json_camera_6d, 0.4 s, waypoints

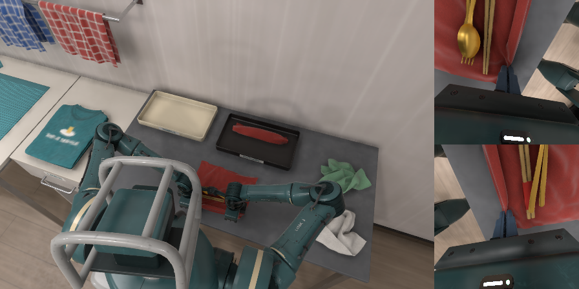R 67 280 1144, 3 55 83, 28 -80 52, 2. L -101 240 1176, 3 55 83, -28 81 -52, 2. Base. Camera 1122, -3 -56 -83
{"right": {"position": [0.067, 0.280, 1.144], "rotation": [-0.958, -0.220, 0.184, 0.285, -0.803, 0.523], "gripper": 0.002}, "left": {"position": [-0.101, 0.240, 1.176], "rotation": [0.959, 0.218, -0.179, -0.280, 0.805, -0.523], "gripper": 0.002}, "base": [0.000, 0.000, 0.000]}

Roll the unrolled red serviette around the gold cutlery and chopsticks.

{"right": {"position": [0.069, 0.275, 1.142], "rotation": [-0.956, -0.228, 0.186, 0.293, -0.792, 0.536], "gripper": 0.002}, "left": {"position": [-0.100, 0.234, 1.175], "rotation": [0.960, 0.219, -0.178, -0.281, 0.796, -0.537], "gripper": 0.000}, "base": [0.000, 0.000, 0.000]}
